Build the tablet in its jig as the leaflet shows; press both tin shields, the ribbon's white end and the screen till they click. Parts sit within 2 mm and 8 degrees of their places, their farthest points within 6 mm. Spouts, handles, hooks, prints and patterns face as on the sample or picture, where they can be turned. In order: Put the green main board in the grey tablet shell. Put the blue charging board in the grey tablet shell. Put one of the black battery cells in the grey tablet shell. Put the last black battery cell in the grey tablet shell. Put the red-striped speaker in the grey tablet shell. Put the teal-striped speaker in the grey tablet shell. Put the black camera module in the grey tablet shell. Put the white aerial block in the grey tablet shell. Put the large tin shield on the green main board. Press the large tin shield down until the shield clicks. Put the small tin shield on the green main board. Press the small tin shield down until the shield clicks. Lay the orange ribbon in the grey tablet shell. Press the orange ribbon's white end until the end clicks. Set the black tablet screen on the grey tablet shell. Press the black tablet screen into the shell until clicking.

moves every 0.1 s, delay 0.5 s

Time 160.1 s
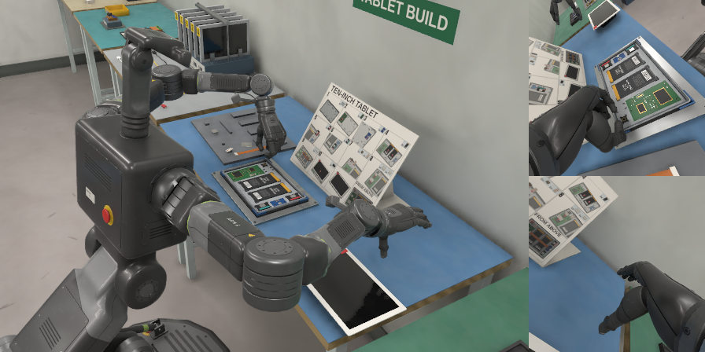C533 R582694482537591520572458555096t515488623i521606624m504606625r487607622l472604602e503640396 L500705600488599506447489584008t518469606i518437608m506457574r490460566l478460559e417656628

L457507535499489500500e451503499
L461510534496489506500
L466513529493490510500
L478511520493492509500
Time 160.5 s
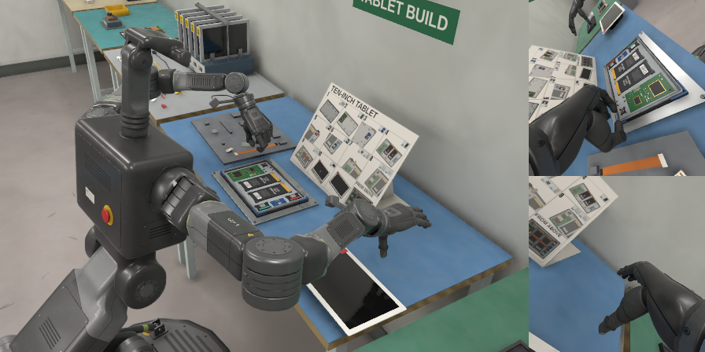C533 R582693482537591520572458555096t515488623i521606624m504606625r487607622l472604602e503640396 L491704607511599508439500580008t518469606i518437608m506457574r490460566l478460559e394658633

L488507511495495506500
L495503505
L498500501499499501500
hold
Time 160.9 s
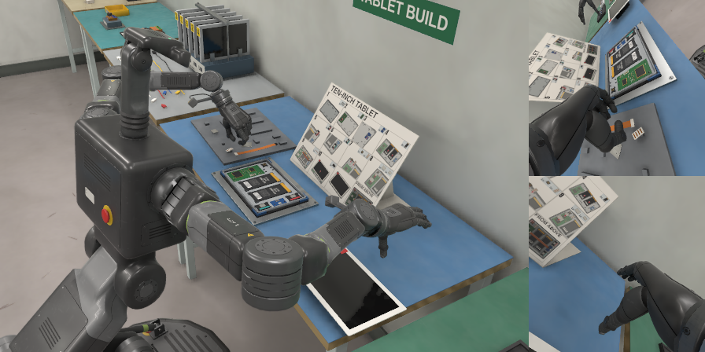C533 R582694482537591520572458555096t515488623i521606624m504606625r487607622l472604602e503641396 L475707620508600506428501569008t518469606i518437608m506457574r490460566l478460559e379659632

hold
L500502497
L501505495
L502508493
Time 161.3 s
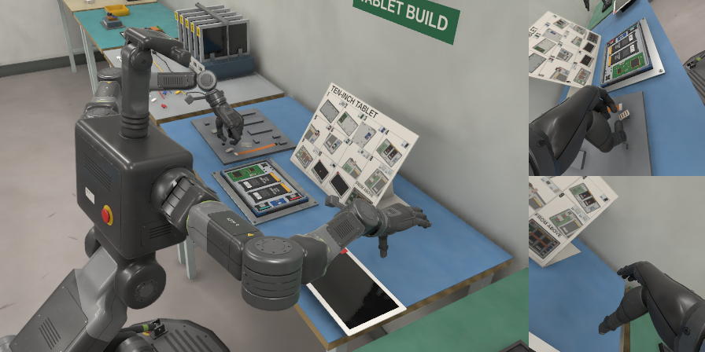C533 R582694482537591520572458555096t515488623i521606624m504606625r487607622l472604602e503641396 L470710624500600500424500565008t518469606i518437608m506457574r490460566l478460559e378660632

L502509494
L501509496
L500508498
L499506500
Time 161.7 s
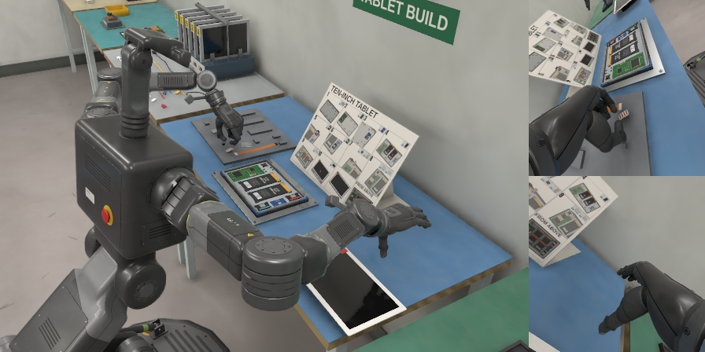C533 R582694482537591520572458555096t515488623i521606624m504606625r487607622l472604602e503641396 L471711623500600500423500564008t518469606i518437608m506457574r490460566l478460559e378660632

L499504500
hold
hold
hold
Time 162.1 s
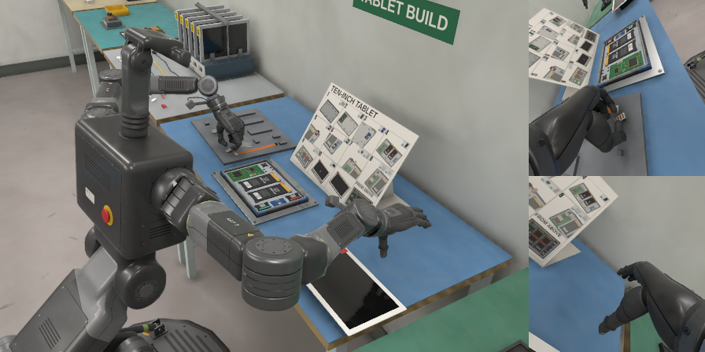C533 R582694482537591520572458555096t515488623i521606624m504606625r487607622l472604602e503641396 L471715621500600500423500564008t518469606i518437608m506457574r490460566l478460559e379662632

Lt499495500i500505500
hold
hold
Lt500498500i500505500
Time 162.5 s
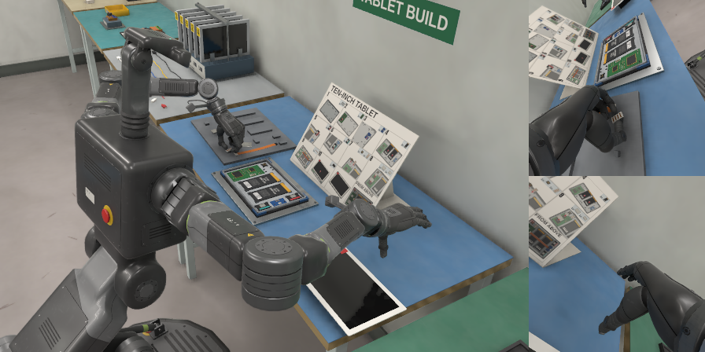C533 R582694482537591520572458555096t515488623i521606624m504606625r487607622l472604602e503641396 L471716621500600500423500564008t518469606i518437608m506457574r490460566l478460559e379662632

hold
Lt500502499i500501499
Lt501499498i501502498m500500498r500500498l501500498
Lm500500497r500500497
Lt501497499i501503499m500500497l501500497
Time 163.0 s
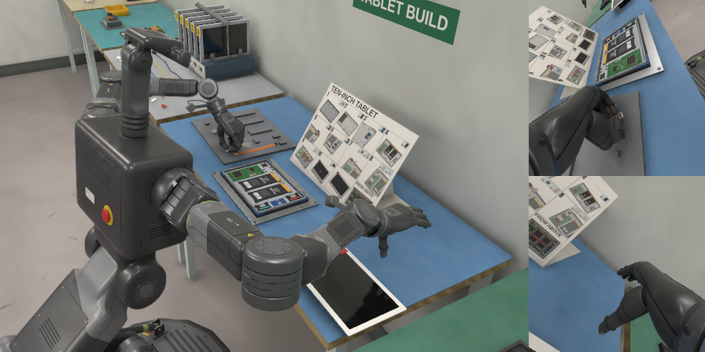C533 R582694482537591520572458555096t515488623i521606624m504606625r487607622l472604602e503641396 L471716621500600500423500564001t517465607i518441608m506457574r490460566l478460559e379662632

Lt500497499m500500497r500500497
Li500504499m500500497r500500497l500500498
Lm500500497l500500498
Lm500500497r500499498l500500498
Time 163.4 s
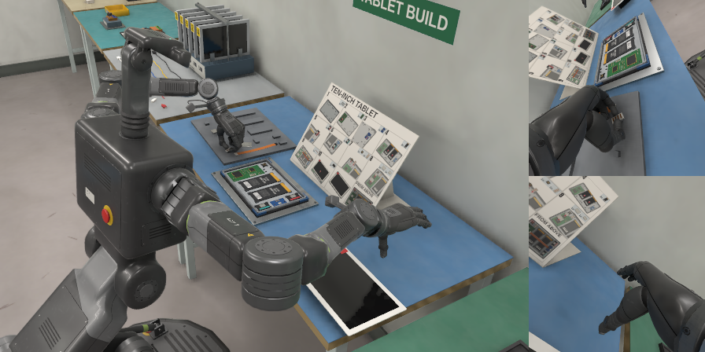C533 R582694482537591520572458555096t515488623i521606624m504606625r487607622l472604602e503641396 L471716621500600500423500564001t518466606i519443607m506457572r490460564l479460558e379662632

Lm500500497r500499498l500499498
L499497500
L499495500
L499492500m500499499r500499499
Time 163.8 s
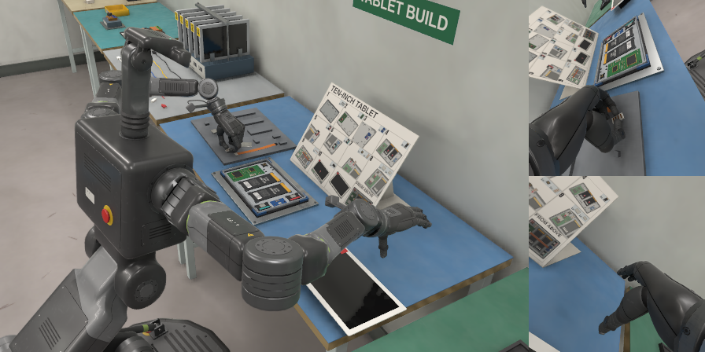C533 R582694482537591520572458555096t515488623i521606624m504606625r487607622l472604602e503641396 L471716621500600500423500564001t518466606i519443608m507457569r490460561l479460555e379662632

L500490500
L501486498502501498500
L503483495504502496500
L508483489507505493500e500492500
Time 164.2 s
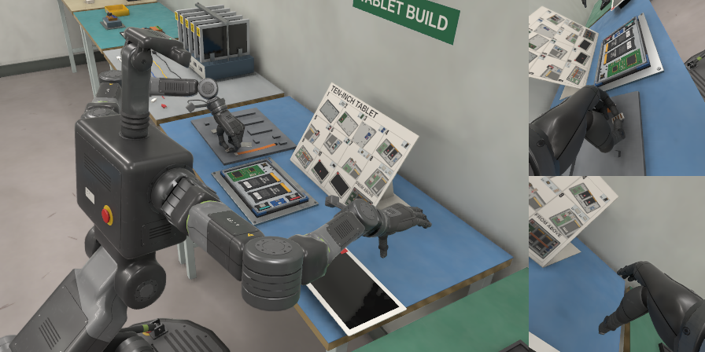C533 R582694482537591520572458555096t515488623i521606624m504606625r487607622l472604602e503641396 L471715621500600500423500564001t517466606i518443608m507457566r490459559l479459553e378662632

L515486483509507490500e503493500
L525491475508509489500e513497502
L533495469506511490500e526501503
L538500465503511494500e537503503
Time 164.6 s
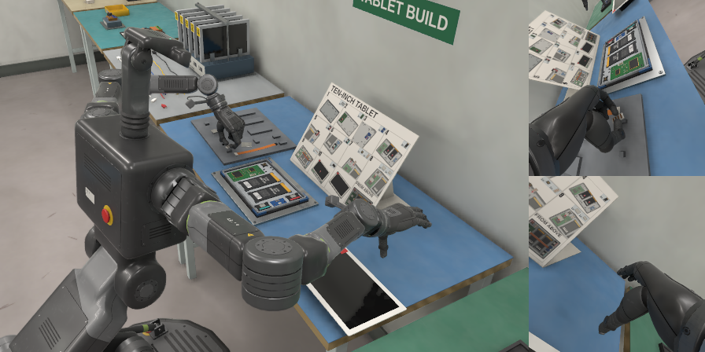C533 R582694482537591520572458555096t515488623i521606624m504606625r487607622l472604602e503641396 L472711621503600502424500565002t517466606i518443608m507456565r490458559l479459553e378661632

L540501464500511498500e547502500
L539506465499510504500e556502497
L537509468499510508500e560501493
L532513474500509513500e561501488
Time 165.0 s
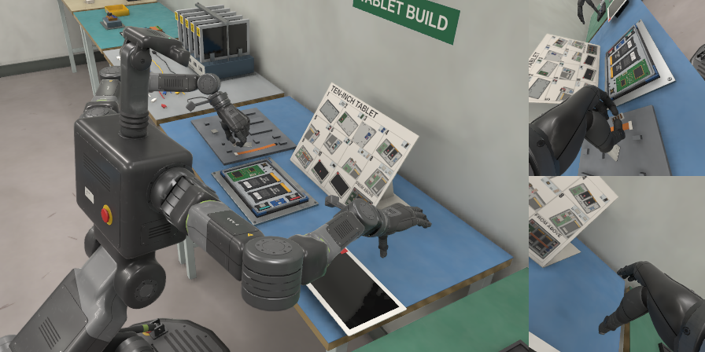C533 R582694482537591520572458555096t515488623i521606624m504606625r487607622l472604602e503641397 L482707612517598512433503574002t517466606i518443608m507456565r490458559l479459553e383659633

L524512481500508515500e555499485
L514510487500505513500
L506506493500503508500
L501501498501501503500
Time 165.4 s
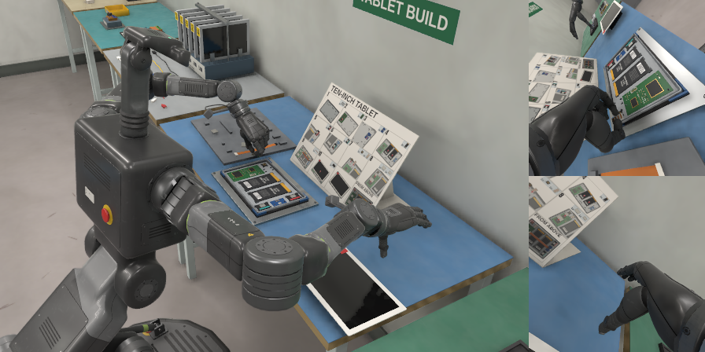C533 R582694482537591520572458555096t515488623i521606624m504606625r487607622l472604602e503641396 L498709598515599509444501583002t517466606i518443608m507456565r490458559l479459553e405660631

hold
L499499500
hold
hold
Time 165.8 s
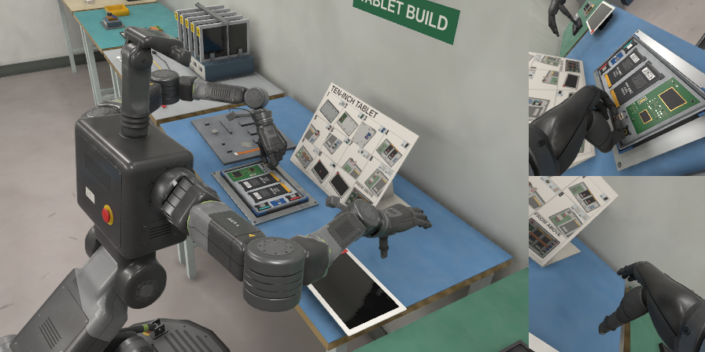C533 R583694482537591520572458555096t515488623i521606624m504606625r487607622l472604602e503641396 L505714592498600508452492587002t517466606i518443608m507456565r490458559l479459553e421660626

hold
L499501500
L499503500
L499504501
L499504501
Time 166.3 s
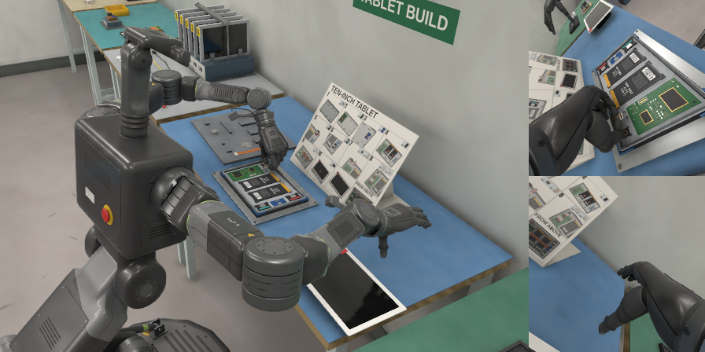C533 R582694482537591520572458555096t515488623i521606624m504606625r487607622l472604602e503640396 L505714592497600509452491587002t517466606i518443608m507456565r490458559l479459553e422660626

L498503500
hold
L498500500
L497500499
L498500499498500503500
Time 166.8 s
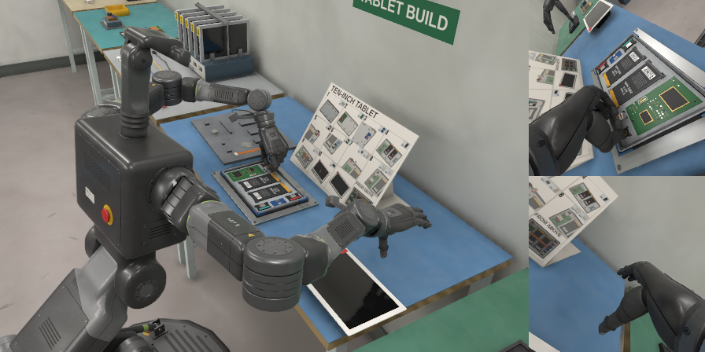C533 R582694482537591520572458555096t515488623i521606624m504606625r487607622l472604602e503640396 L505715592497600509452491587002t517466606i518443608m507456565r490458559l479459553e422660626

L500500498497500506500
L501500499497500505500
hold
hold
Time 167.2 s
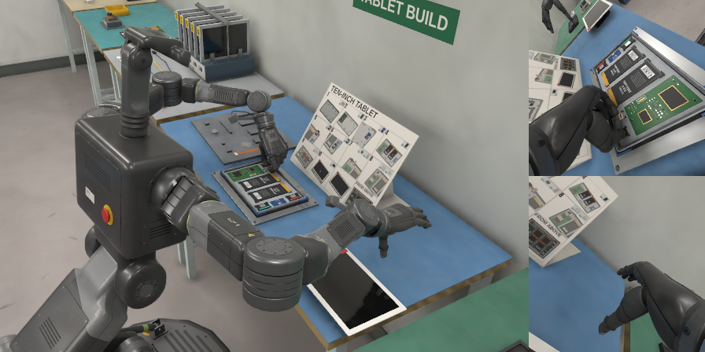C533 R582694482537591520572458555096t515488623i521606624m504606625r487607622l472604602e503640396 L505716592497600509452491587002t517466606i518443608m507456565r490458559l479459553e422661626

hold
Lt500498500i500502499
Lt500501500i500501500
Li500499500
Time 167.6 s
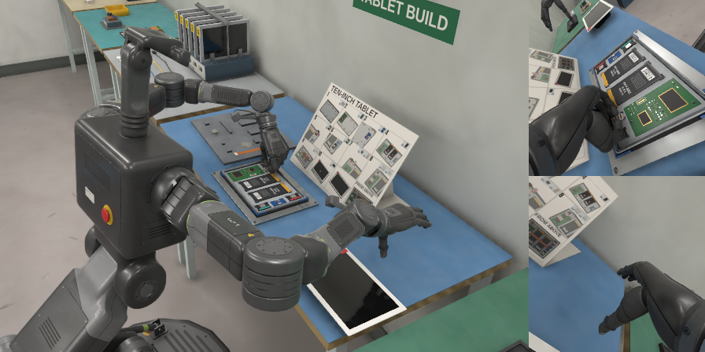C533 R582694482537591520572458555096t515488623i521606624m504606625r487607622l472604602e503641396 L505716591492599506453491588002t517466606i518443608m507456565r490458559l479459553e425661625

Lt500502500i500498500
Lt500503500i499496500
Lt500502500
Lt501500500
Lt500499500i499497501
